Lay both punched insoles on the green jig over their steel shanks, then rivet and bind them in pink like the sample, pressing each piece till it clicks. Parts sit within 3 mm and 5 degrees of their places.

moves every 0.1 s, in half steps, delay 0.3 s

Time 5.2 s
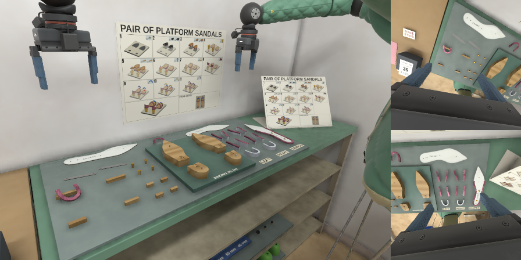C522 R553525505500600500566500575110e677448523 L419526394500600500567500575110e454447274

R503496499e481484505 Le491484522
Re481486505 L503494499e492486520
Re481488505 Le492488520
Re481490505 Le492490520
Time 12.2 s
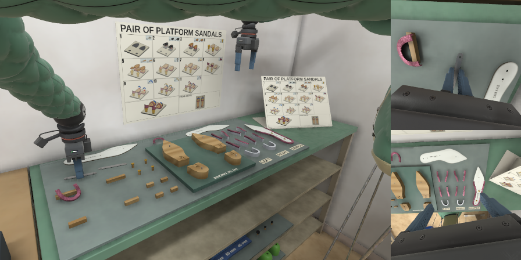C522 R552525505500600500566500575110e675439524 L408601407500600500457500590011e444478303

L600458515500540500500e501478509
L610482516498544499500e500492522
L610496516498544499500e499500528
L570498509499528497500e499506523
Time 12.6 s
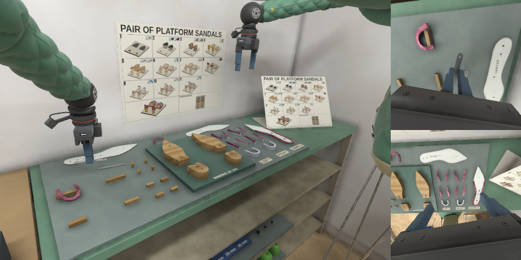C522 R553524505500600500567500575110e675439524 L422586409499600501475499597000e444469299

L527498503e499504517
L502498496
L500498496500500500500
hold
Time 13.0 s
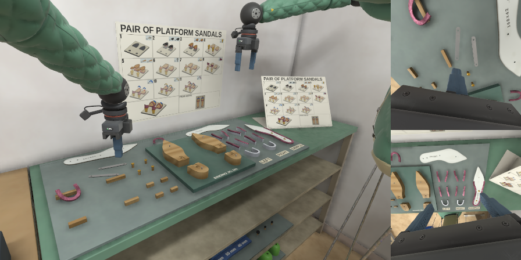C522 R553524506500600500566500575110e675439524 L440586412500600500500500600000e444468301

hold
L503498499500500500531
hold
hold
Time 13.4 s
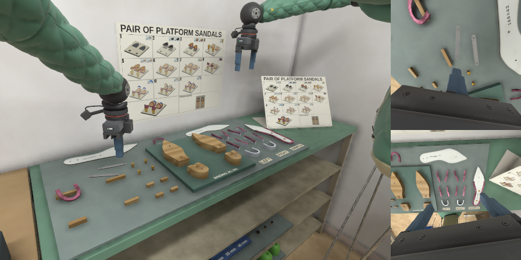C522 R553524505500600500566500575110e675439524 L440586411500600500500500600000e444467301

L501496498
hold
hold
hold
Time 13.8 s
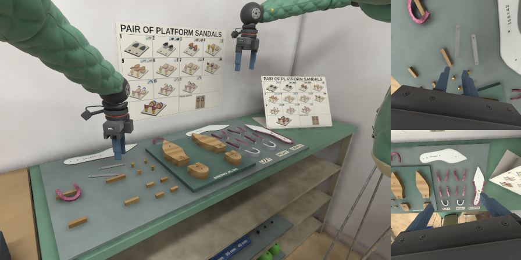C522 R553524505500600500566500575110e675439524 L440586412500600500500500600031e444467301

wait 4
L493498497500496500494
L479498493500492500500
L456506491500484500500
L440516488502476501500
L444530490502478501500
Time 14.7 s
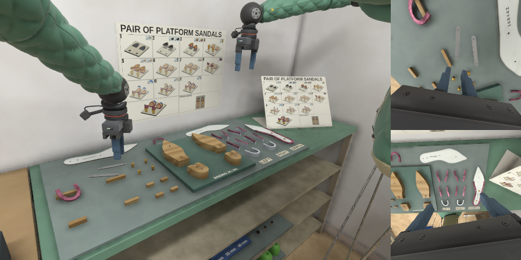C522 R553524505500600500566500575110e675439524 L438586411500600500497500600025e444468300

L458538491500484500500e498530525
L480532496500490500500e499520528
L494520498
L502508496
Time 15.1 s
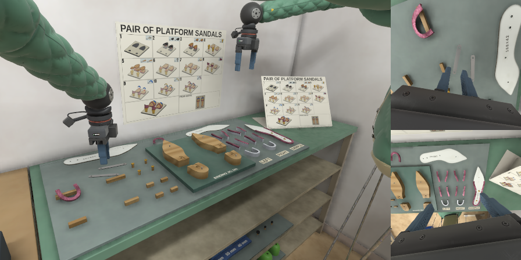C522 R553524505500600500567500575110e675439524 L427592410500600500483500598025e444472301

L503496499
hold
hold
hold
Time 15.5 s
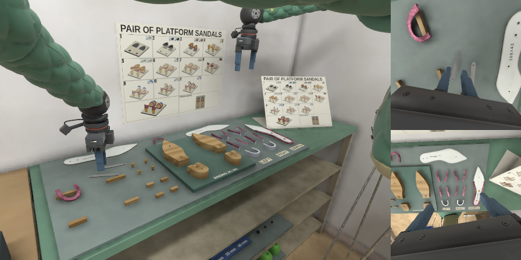C522 R553524505500600500566500575110e675440524 L426595409500600500481500598025e444473302

hold
hold
hold
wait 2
L503498499
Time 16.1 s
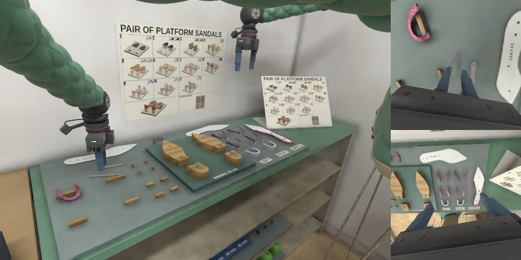C522 R553524505500600500566500575110e675440524 L426595409500600500481500598025e444473302

L504500500
L504506500
L503514499
L501522498
L501528498
L501526498
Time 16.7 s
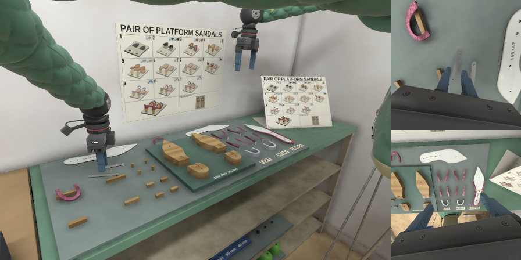C522 R553524505500600500566500575110e675440524 L426597410500600500481500598025e444474302

L501520498
L503510499
hold
hold
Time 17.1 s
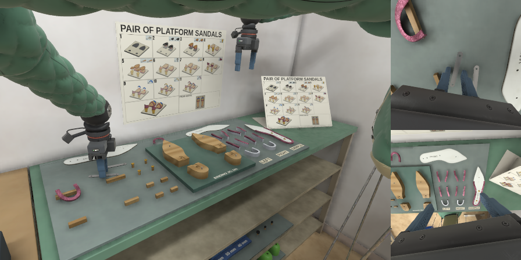C522 R553524505500600500566500575110e675440524 L426603410500600500481500598025e444478304

L503500499500498500475
hold
L503500497500500500500
hold
hold
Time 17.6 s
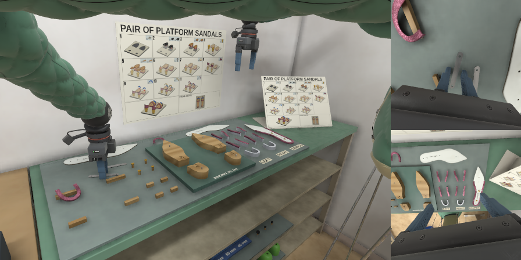C522 R553524505500600500566500575110e675440524 L426603410500600500480500598013e444478304

L501500498
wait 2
L503490497e500500515
L505478498500502500500e500496511
L517450501500508500500e500484504
Re482500501 L536430502500514500500e501472498
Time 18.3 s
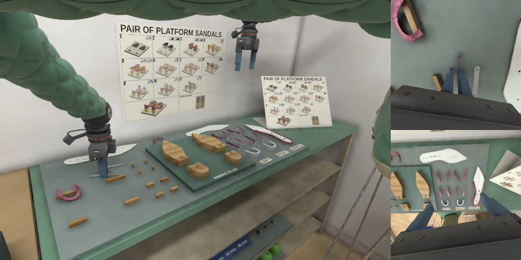C522 R553524505500600500566500575110e675440524 L426603410500600500480500598011e444478304

L562422508500524500500e501462503
L585438509500532500500
L600458514500540500500
L609484515500544500500e500496532
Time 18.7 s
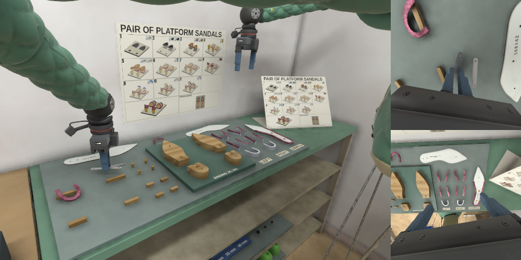C522 R552524505500600500566500575110e675439524 L432593410500600500488500599011e444470301

L616496518500548500500e500498548
L612498516498546499500e500500552
L615498515499546497500e501502555
L616496513501546498500e503504560
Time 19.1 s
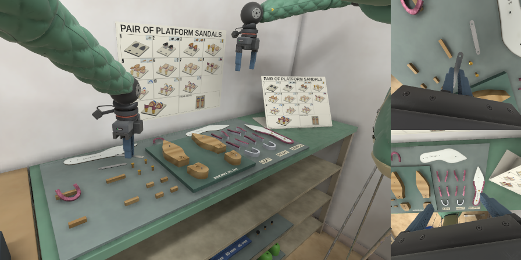C522 R553524505500600500567500575110e675439524 L454586413499600500519500598011e444466305

L613496515500544500500e502504557
L603498513500540500500e504506562
L585504509500534500500e505512556
L564510507501526498500e504512547
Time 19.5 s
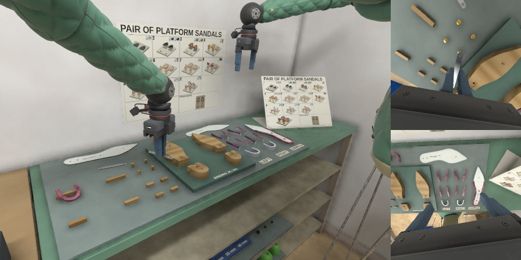C522 R553525506500600500566500575110e675439524 L478586417500600500552500586011e445465315

L540516502501516498500
L520514500500508500500
L508512497
L502506496
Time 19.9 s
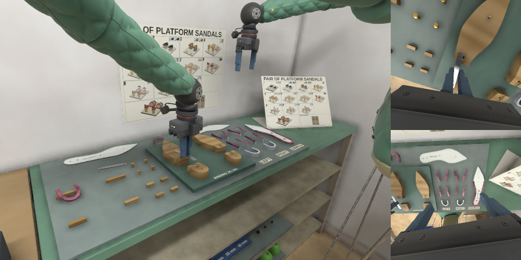C522 R553524506500600500566500575110e675439524 L495587419500600500570500571011e446466324

hold
L501498498
hold
hold
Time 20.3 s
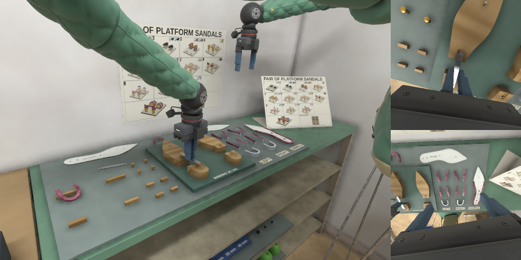C522 R553524505500600500566500575110e675439524 L497590419500600500571500570011e446468325

hold
hold
L500498496
L500500496
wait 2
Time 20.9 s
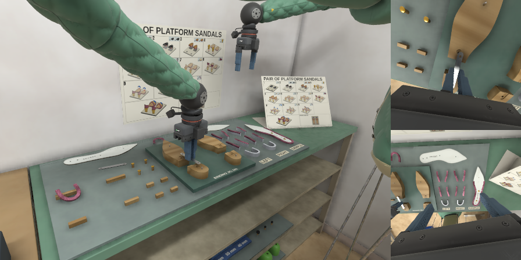C522 R553524506500600500567500575110e675439524 L497590420500600500571500570011e446468325

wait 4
L494498498504502502500
L492502499505502504500
L494506498
L496510498501500503500
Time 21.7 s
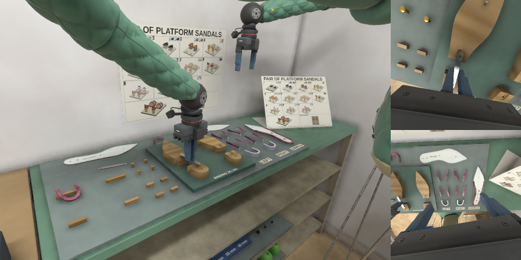C522 R553524506500600500566500575110e675439524 L497590419500600500571500570011e446468325

L498508499502500501500
hold
hold
L503498497
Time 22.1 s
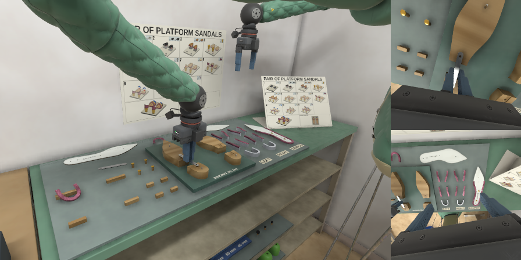C522 R553524505500600500566500575110e675439524 L495592420497600502572500569011e446469325

hold
L503498499
L503498499
L502498494e499522497
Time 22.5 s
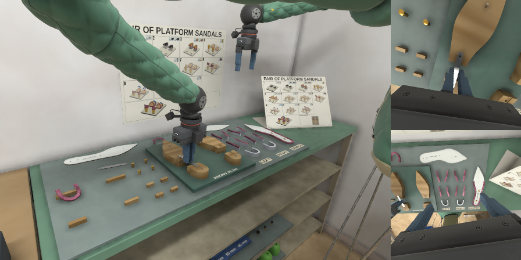C522 R553524506500600500566500575110e675439524 L495593420498600503572500569011e446470325

Le497536486
L503500493
L500500494499500497500e500520500
L500498496497500497500e500514504
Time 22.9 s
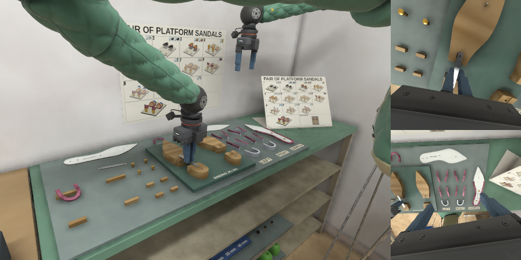C522 R553524506500600500566500575110e675439524 L496593420498600502572500569011e445473323

L502502496497500497500
L504502500496500498500
L503502499
hold
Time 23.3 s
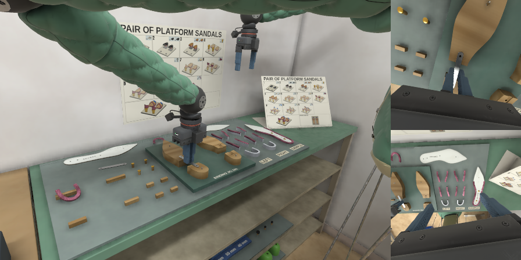C522 R553525505500600500567500575110e675439524 L496593419499600501572500570011e445475322

L500500496
hold
hold
hold
